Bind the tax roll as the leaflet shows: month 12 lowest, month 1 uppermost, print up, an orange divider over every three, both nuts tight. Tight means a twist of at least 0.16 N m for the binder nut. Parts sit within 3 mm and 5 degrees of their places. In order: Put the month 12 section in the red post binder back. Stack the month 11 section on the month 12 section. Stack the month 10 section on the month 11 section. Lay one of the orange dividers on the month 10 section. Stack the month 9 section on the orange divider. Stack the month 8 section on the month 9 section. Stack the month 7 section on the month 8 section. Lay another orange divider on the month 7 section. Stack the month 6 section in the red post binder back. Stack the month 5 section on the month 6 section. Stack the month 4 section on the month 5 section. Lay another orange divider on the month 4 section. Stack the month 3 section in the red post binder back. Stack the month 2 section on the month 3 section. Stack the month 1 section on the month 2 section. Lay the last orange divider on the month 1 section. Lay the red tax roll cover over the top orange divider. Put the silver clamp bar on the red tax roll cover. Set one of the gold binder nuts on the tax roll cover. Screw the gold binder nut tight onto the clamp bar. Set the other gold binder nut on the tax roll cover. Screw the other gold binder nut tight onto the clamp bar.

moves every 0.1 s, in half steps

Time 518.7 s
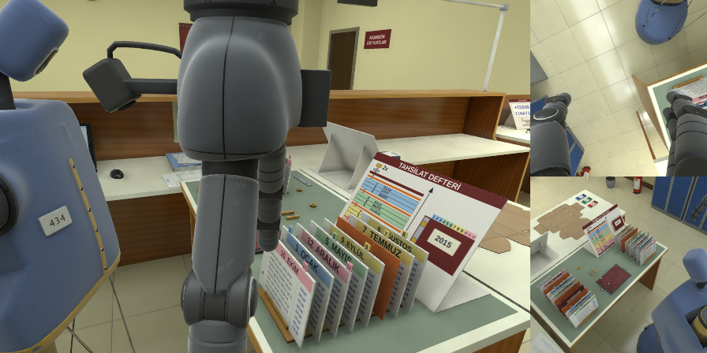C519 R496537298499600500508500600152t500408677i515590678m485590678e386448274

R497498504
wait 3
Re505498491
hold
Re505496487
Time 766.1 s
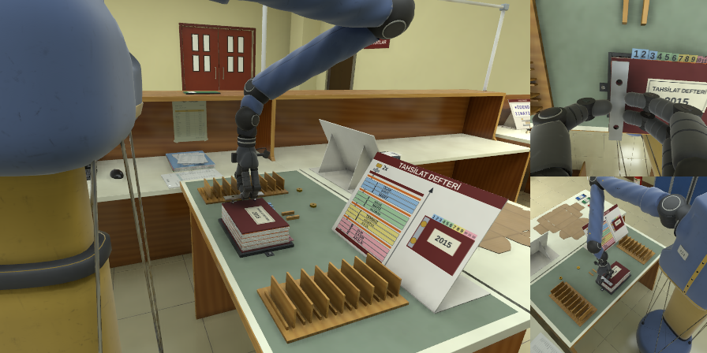C519 R486606510498600500537500407016t500479659i515518660m485517661e573465473

hold
hold
hold
R496498497
R496502497
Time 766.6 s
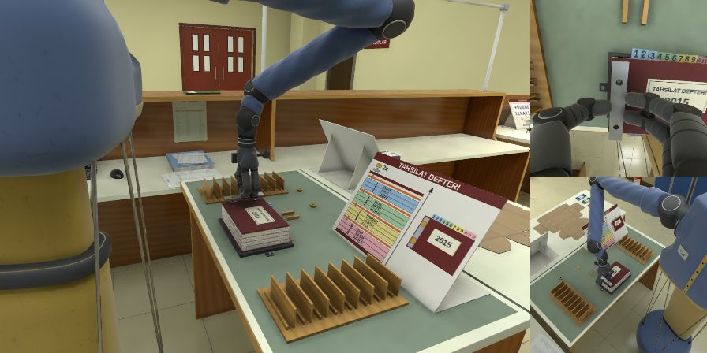C519 R486607510498600500537500407016t500479659i515518660m485517661e573465473

R499508498499498498500
R499508498
R497508499
R496508497
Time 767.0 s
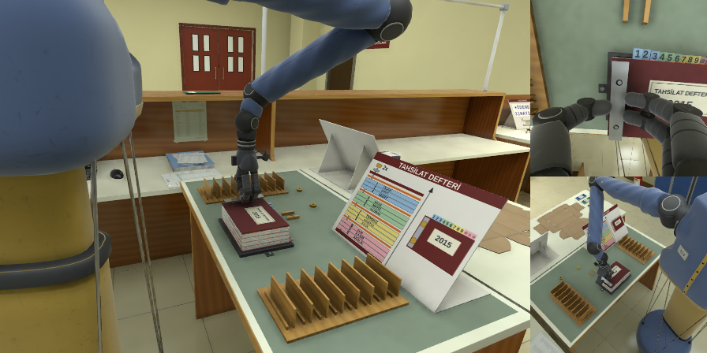C519 R486609510499600499537500407016t500479659i515518660m485517661e573466475

R498510496
R498510496
R499506498
hold
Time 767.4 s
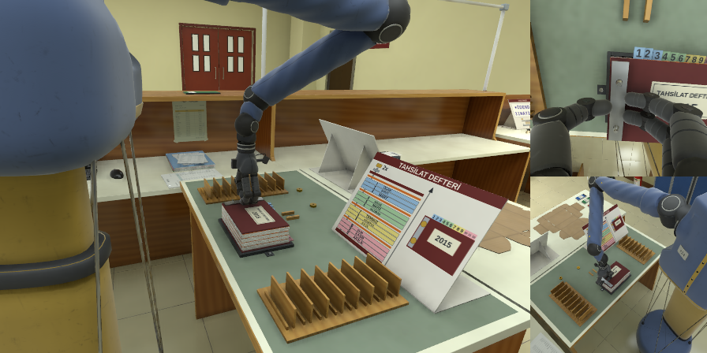C519 R486611510499600499538499407016t500479659i515518660m485517661e572467475

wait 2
Rt500503498i500498499m500497498
Rt500501500i500499500m500499500
R498494496t500499500i500501500m500501500
R498490496t500497500i500503500m500503500
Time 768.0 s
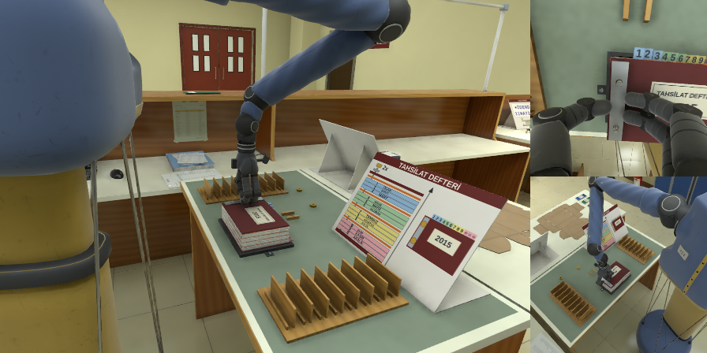C519 R486611510499600499538499407016t500478659i515517660m485517661e572467475

R499474498t500495500i500505500m500505500
R505456502502498499500t500492500i500508500m500510500
R523444511502492499500t500492500i500510500m500511499
R547442524502486499500
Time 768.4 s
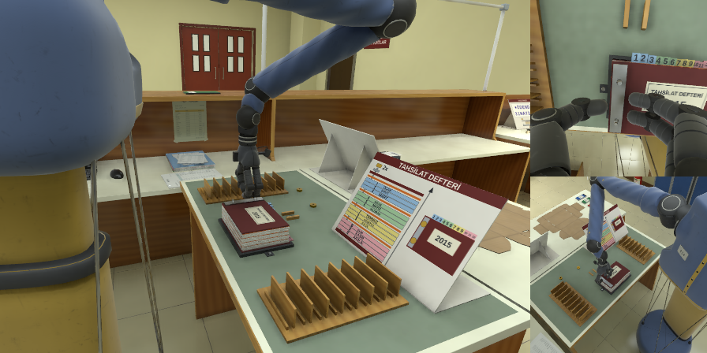C519 R489604511499600500540500408033t500470659i515526660m485526661e574464471

R573458536499478498500t500498499
R593478544499472498500m500501500
R598494550500470500500
R601496551502470499500
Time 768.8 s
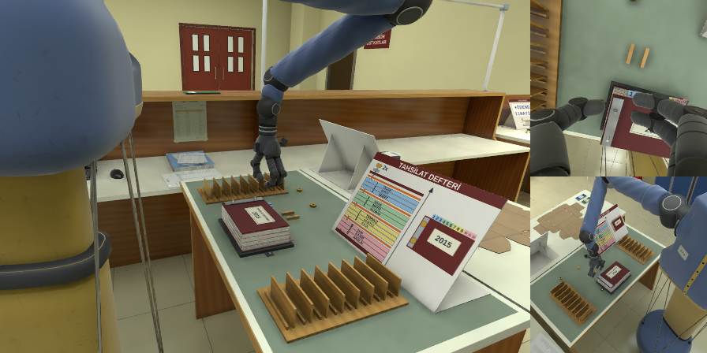C519 R507598520499600500556500417039t500468658i515530660m485530660e578457460

R600496549502470499500
R600496549502472499500
R598496550502476499500
R597496548501478497500
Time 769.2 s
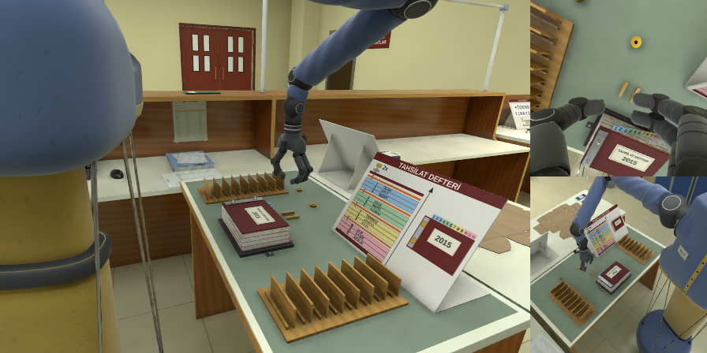C519 R525599529499600500570501429039t500468658i515530660m485530660e579455454

R600498549501478497500
R594506546502480499500
R581528538502480499500
R561552528501480497500
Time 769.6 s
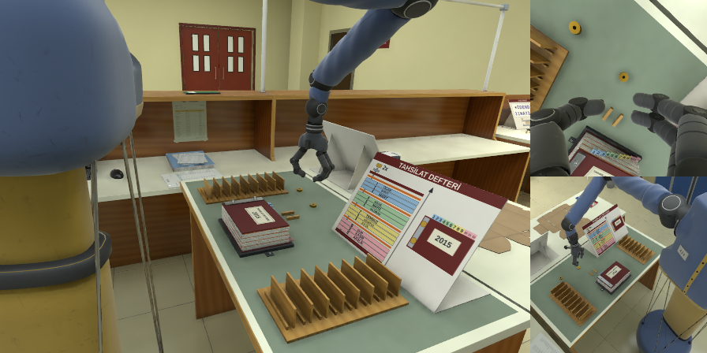C519 R548601541499600500582501442039t500468658i515530660m485530660e579455455

R532570515501482497500
R510574506502486499500e489522546
R499566498502490499500
R497550499504492498500
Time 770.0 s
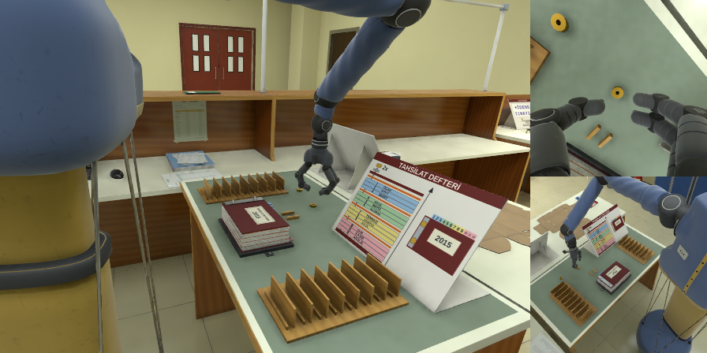C519 R552616543499600499587501451039t500468658i515530660m485530660e577459463

R496530495
hold
hold
hold
